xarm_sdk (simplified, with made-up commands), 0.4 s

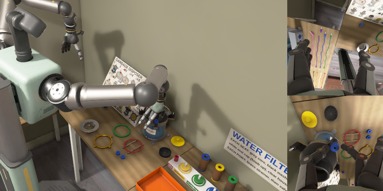R 504 -427 199, 0 1 -100, -98 19 0, 30, tips 0 -24 144, 23 102 129, 0 23 147, -23 102 129. L 477 236 348, 0 0 -100, 0 -100 0, 126, tips 0 76 145, 23 -74 147, 0 -74 147, -23 -74 147. Base. Camera -437 -1033 1201, 64 48 -60, 64 -76 7
right.set_servo_cartesian([503.9, -426.5, 198.9, -179.9, 0.8, -101.1])
right.set_gripper_position(200)
right.move_thumb(0.0, -24.5, 144.4)
right.move_index(23.0, 102.4, 129.2)
right.move_middle(0.0, 22.9, 147.0)
right.move_ring(-23.0, 102.3, 129.1)
left.set_servo_cartesian([476.6, 235.7, 348.3, 179.8, 0.2, 0.0])
left.set_gripper_position(850)
left.move_thumb(0.0, 75.7, 144.9)
left.move_index(23.0, -74.0, 146.6)
left.move_middle(0.0, -74.0, 146.6)
left.move_ring(-23.0, -74.0, 146.6)
base.move(0.0, 0.0, 0.0)

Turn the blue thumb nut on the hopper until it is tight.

right.set_servo_cartesian([504.0, -426.5, 198.8, -179.9, 0.8, -101.1])
right.set_gripper_position(38)
right.move_thumb(0.0, -17.1, 145.1)
right.move_index(23.0, 102.5, 129.0)
right.move_middle(0.0, 13.8, 147.1)
right.move_ring(-23.0, 102.1, 129.3)
left.set_servo_cartesian([476.7, 235.9, 348.3, 179.7, 0.3, 0.0])
base.move(-0.1, 0.0, 0.0)
